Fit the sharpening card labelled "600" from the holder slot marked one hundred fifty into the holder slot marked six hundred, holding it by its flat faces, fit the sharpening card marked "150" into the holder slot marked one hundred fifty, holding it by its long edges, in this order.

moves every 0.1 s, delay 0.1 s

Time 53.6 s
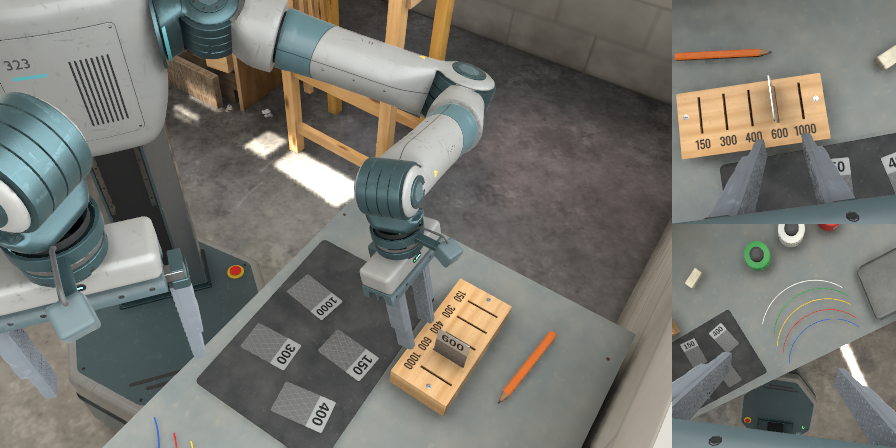C549 R447635323500600500405500470128e370583359 L528699371520597484440500420044e547655456

L438511494512503514508e490492462
L448510493511503513500
L460507494508502510500
L476504497505501507500
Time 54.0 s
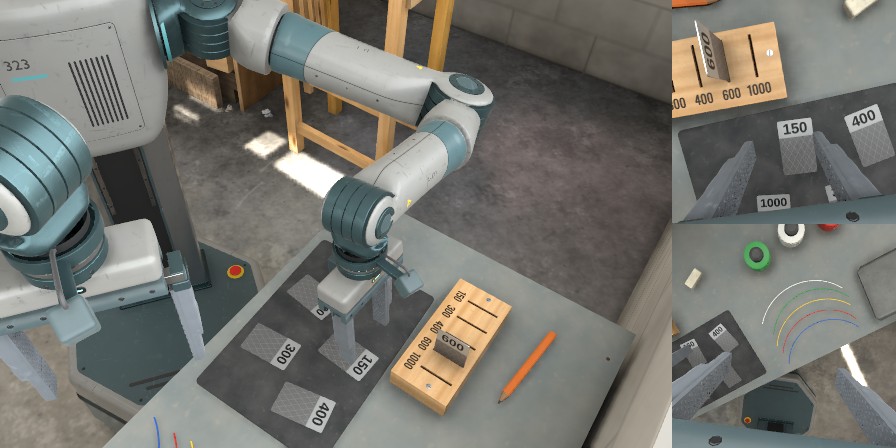C549 R447636322500600500405500470128e370583359 L508702370506600496438500422071e544653446

L487501499
hold
hold
hold
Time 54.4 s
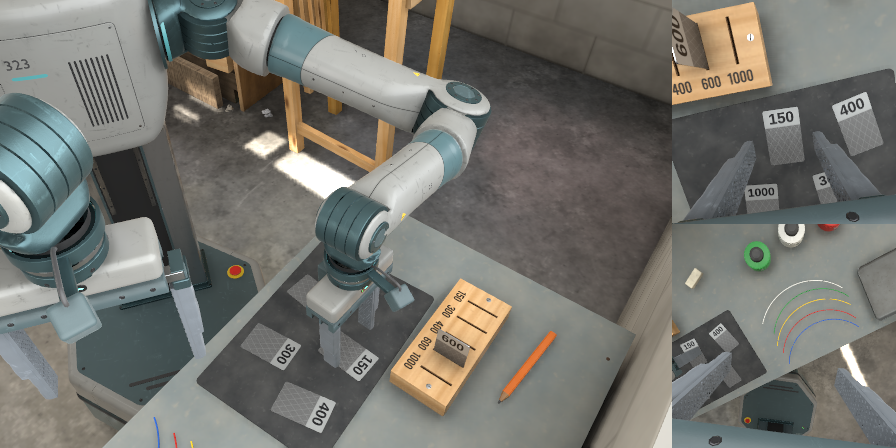C549 R447635323500600500405500470128e370583359 L503703369500600500437500422071e543654442

L499510501500501500497
L499520501
L499526501500501500497
L500525500
L499519500500500499497
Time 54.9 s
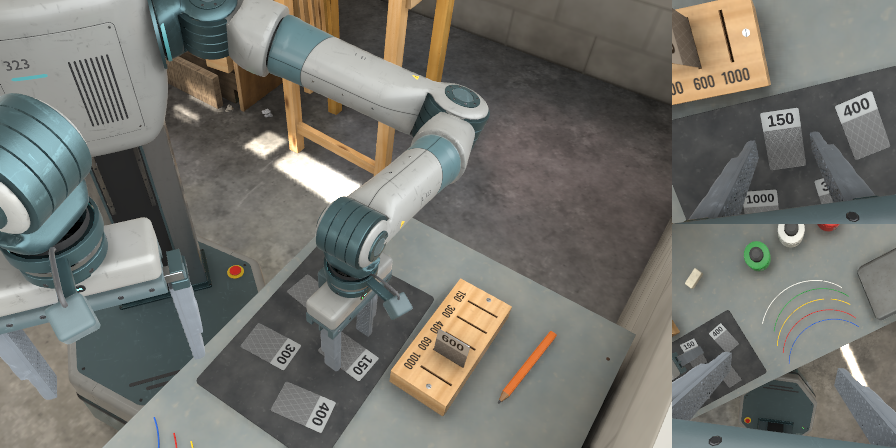C549 R447635323500600500405500470128e370583359 L502708369500600500436500423065e542656442

L499513501
hold
L499502501
hold
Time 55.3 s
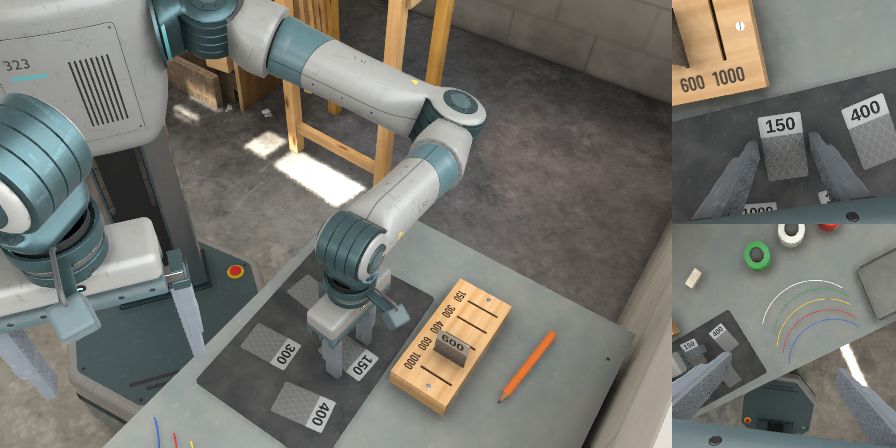C549 R447635323500600500405500470128e370583359 L503713369500600500436500423062e542658443

L499502501500500500497
hold
L499502501500500500497
hold
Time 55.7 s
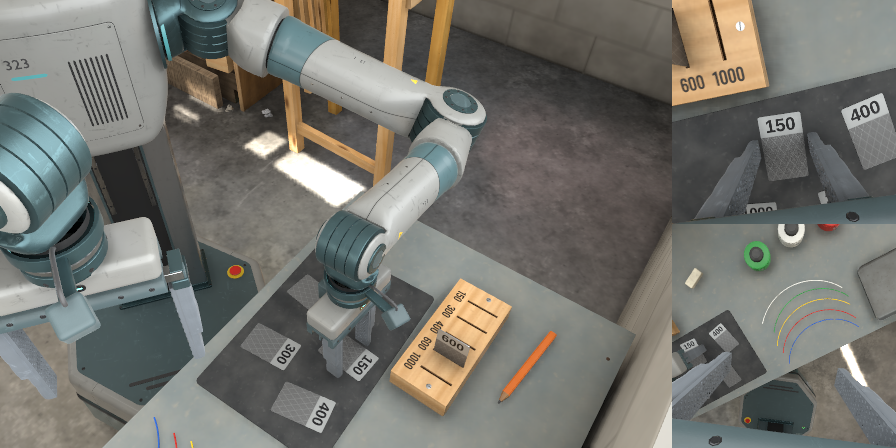C549 R447635323500600500405500470128e371583359 L503713369500600500436500423059e542658443

L499502501500500500497
hold
L499502501500500500497
hold
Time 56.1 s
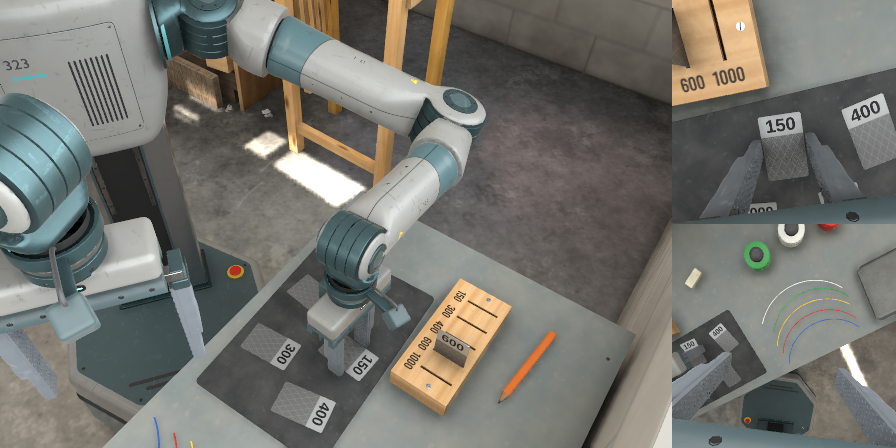C549 R447635323500600500405500470128e371583359 L503713369500600500436500423053e542658443

L499502501500500500497
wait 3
L499500501500500500496
L499497501500500500509
L499490501
L499482501
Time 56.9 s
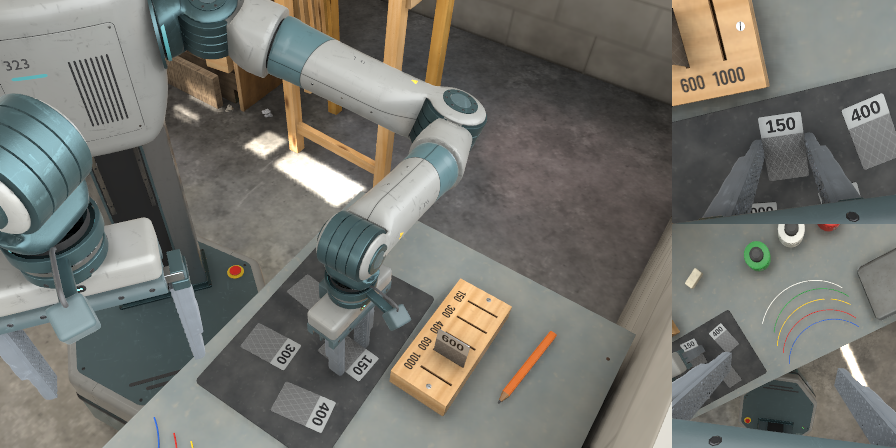C549 R447635323500600500405500470128e371583359 L503713369500600501436500423050e542658443

L503471501
L510466501500499500500
L524472501500497500500
L534483500500496500500
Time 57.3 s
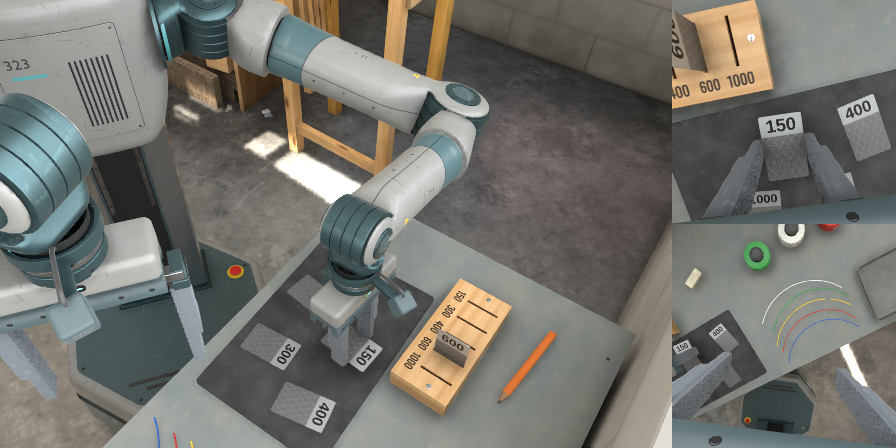C549 R447635323500600500405500470128e370583359 L505705369500600500437500423050e543655443

L533498501
L524508501500498500500
L513512501501499501500
L505511500502499502500
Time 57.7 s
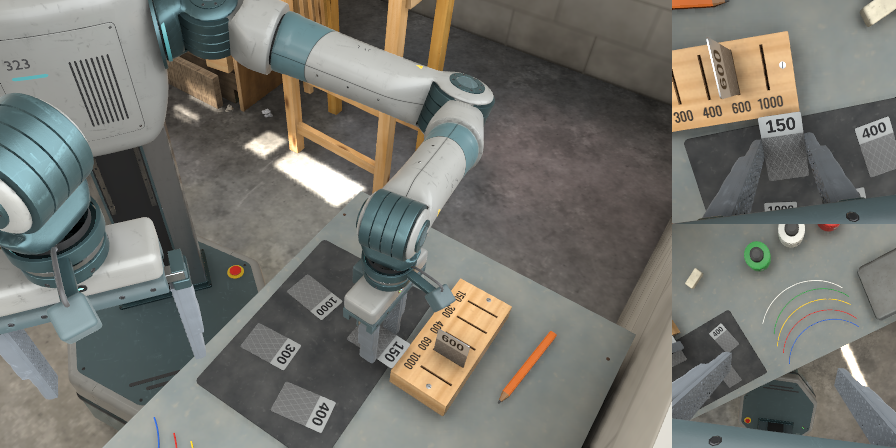C549 R447635323500600500405500470128e370583359 L515704369499600501439500421050e545653446

L502509499503500504500
L500508499504500506500
L501508499505500507500
L501507499505500507500
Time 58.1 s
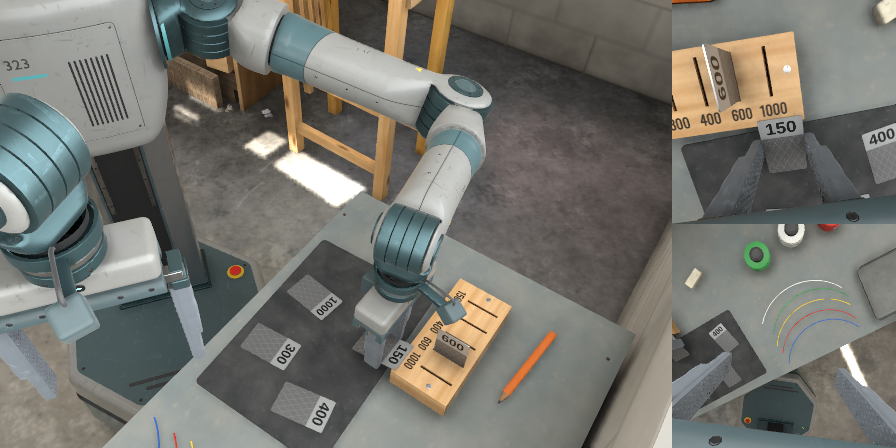C549 R447635323500600500405500470128e370583359 L516707369495600504440500420050e544654446

L500504500504500505500
hold
hold
hold
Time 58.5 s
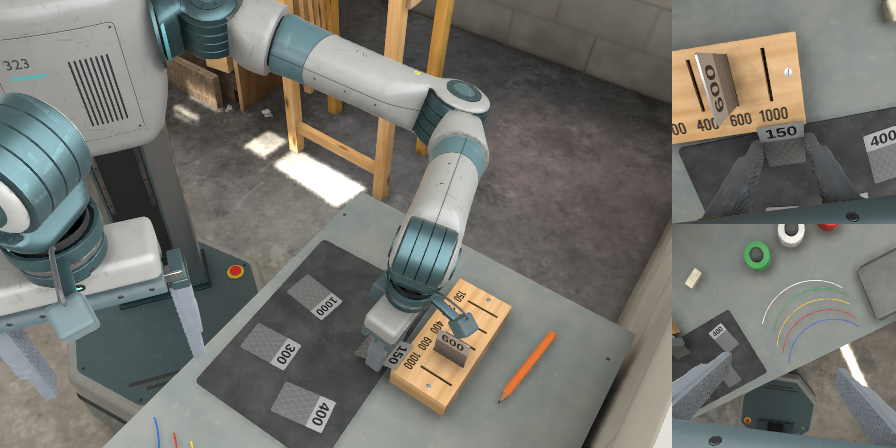C549 R447635323500600500405500470128e370583359 L516709369488599508440500420051e543655445

L500489501500501500505
L501476502498502499500
L507466505492509498500
L512464509485516498500
L518470512480522497500e517484547
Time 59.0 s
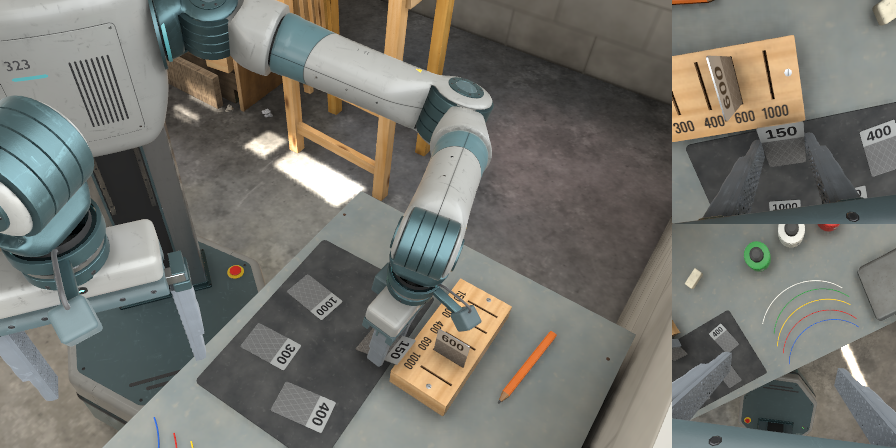C549 R447636322500600500405500470128e370583359 L517703369489599507437498422050e544653446

L522477514478525497500
L524483514476527497500
L524485513476527497500
L524486512476527496500
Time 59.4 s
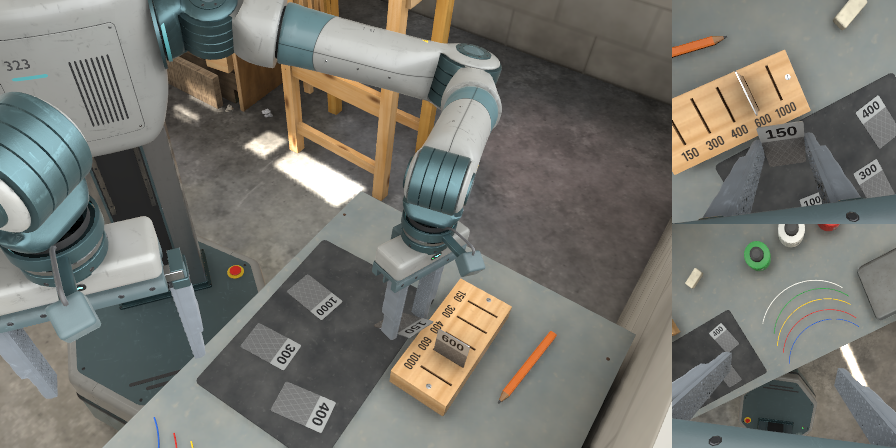C549 R447635323500600500405500470128e370583359 L524695373491599485419484444050e550648463

L524486512476527496500
L525487512475528496500
L525488512475528497500
L525489512475528497500
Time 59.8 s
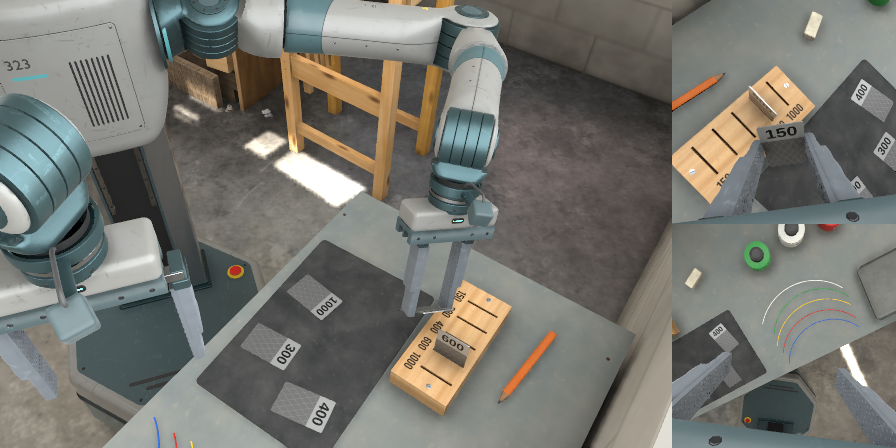C549 R447635323500600500405500470128e370583359 L532692377486592462406476477050e552643485

L526490511475527496500
L526491511476526496500
L526493510477525496500
L527494510477525496500
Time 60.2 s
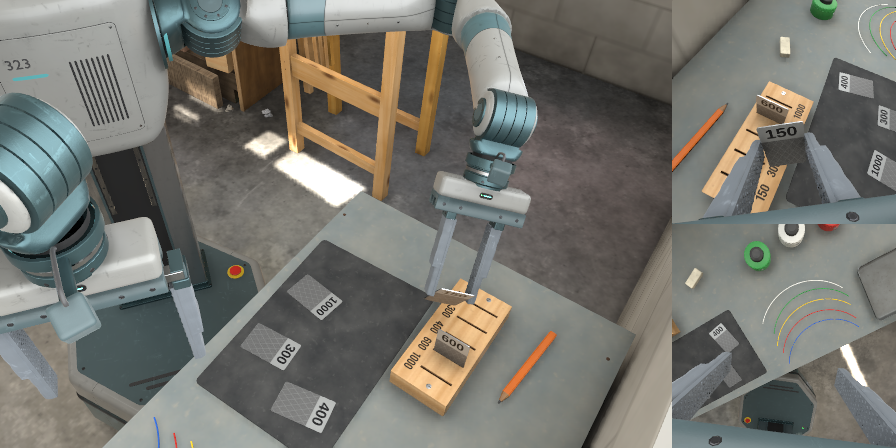C549 R447635323500600500405500470128e370583358 L541689380474579444403478514050e551635503

L527495509477524496500
L527497510477524496500
L525500509478523497500
L520507508482519497500
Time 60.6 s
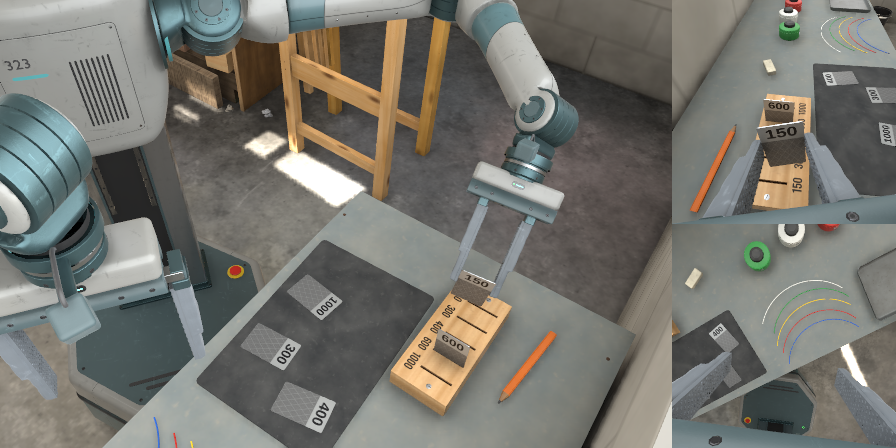C549 R447635323500600500405500470128e370583358 L550687383460565435411489544050e550633507

L512515505488513498500
L505516503
L501511502497503499500
L499504501
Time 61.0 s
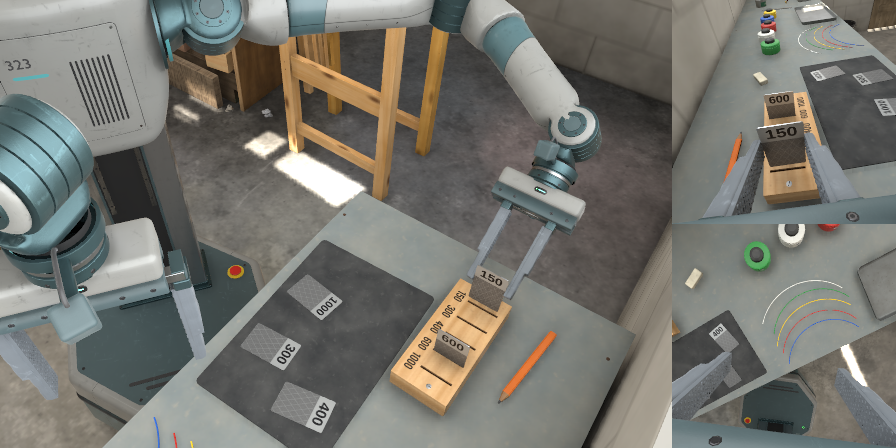C549 R447635323500600500405500470128e370583358 L556691385450555433420499560050e550636504

hold
hold
hold
L499501500501500500500
L499503500
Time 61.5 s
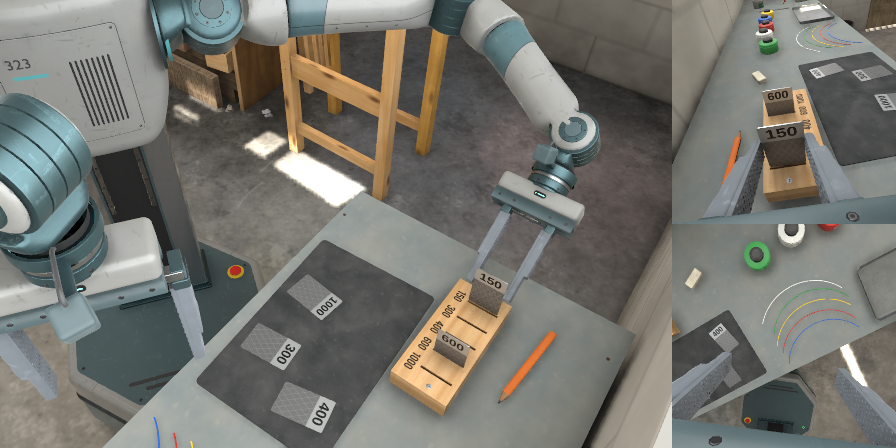C549 R447635323500600500405500470128e370583358 L556693385449554433421500561050e550637504

L499504500
L499506500
L498509501
L498512501
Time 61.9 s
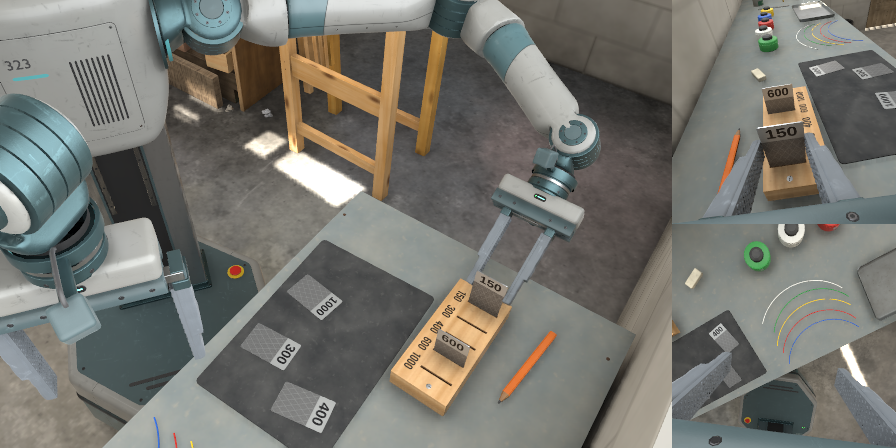C549 R447635323500600500405500470128e370583358 L556694385449555434421500561050e550638503

L498514501
L499514501
L499510501
hold
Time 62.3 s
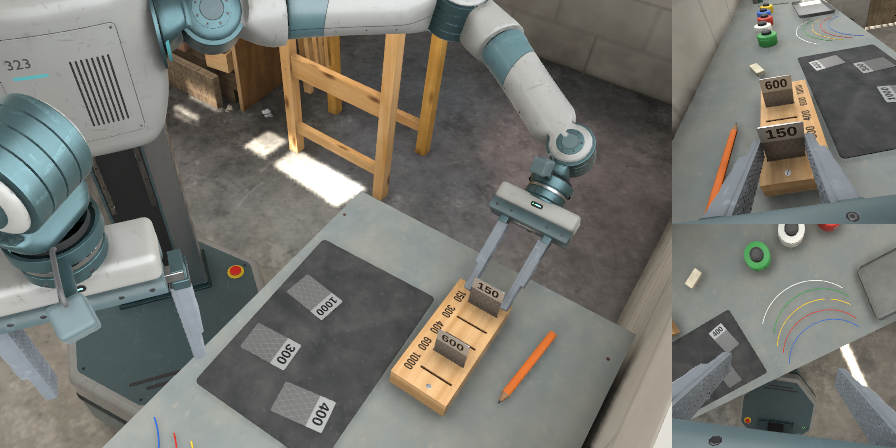C549 R447635323500600500405500470128e370583358 L556699385449555434421500561050e550639502

hold
hold
hold
L499501500501500500518
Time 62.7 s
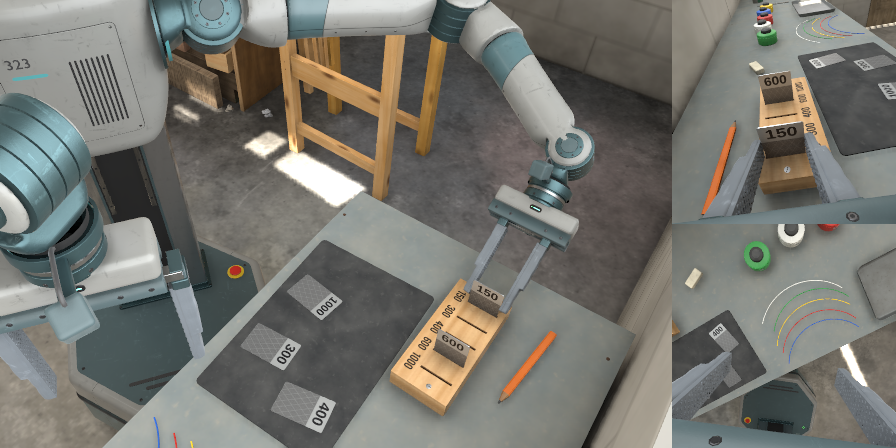C549 R447635323500600500405500470128e370583358 L556700385449555433421500561050e550640502

hold
hold
hold
L499496502
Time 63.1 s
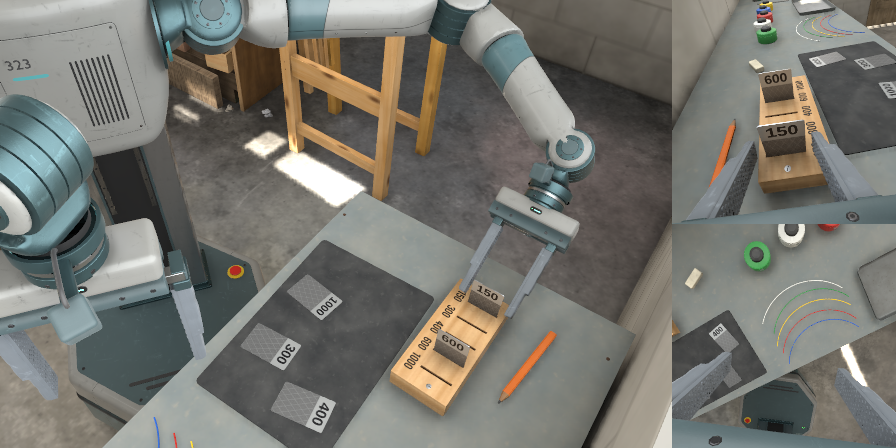C549 R447636323500600500405500470128e370583358 L556701385449555434421499561068e551640502

L503492507
L507487513499500500505
L512479518
L513472521499500500512
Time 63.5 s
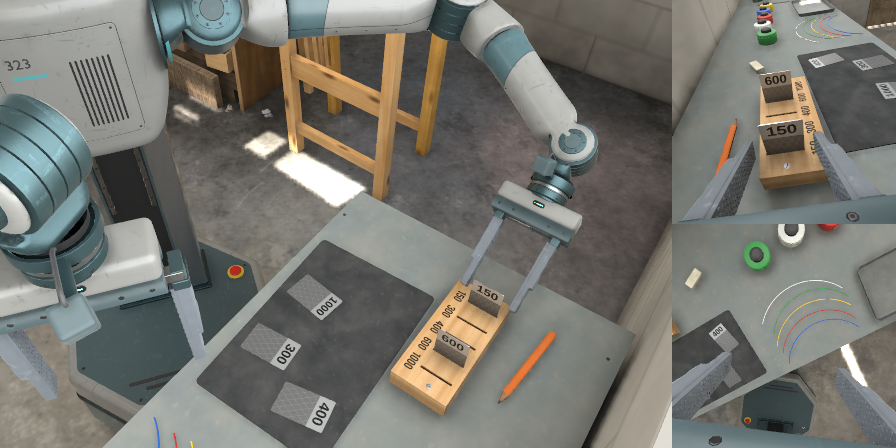C549 R447635323500600500405500470128e370583358 L557699386449555434421499561072e550639503

L515462522
L514457522500500500506
L512460519
L509468514
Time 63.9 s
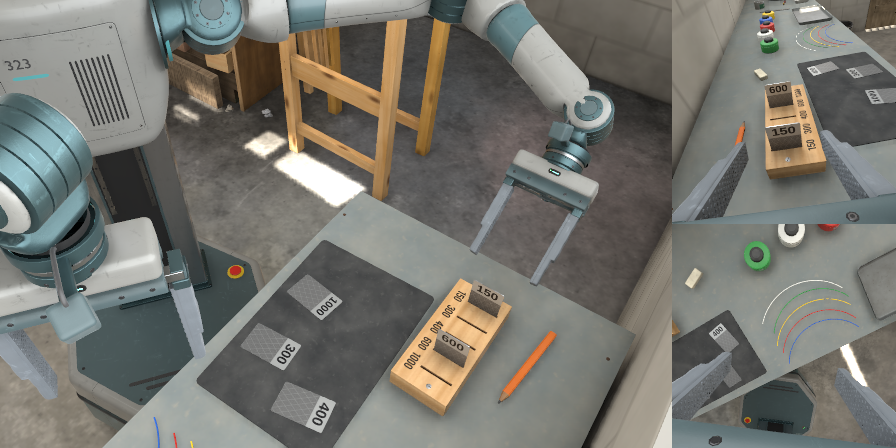C549 R447635323500600500405500470128e370583358 L562687394449554433420500561090e550633508

L505480509
hold
hold
hold
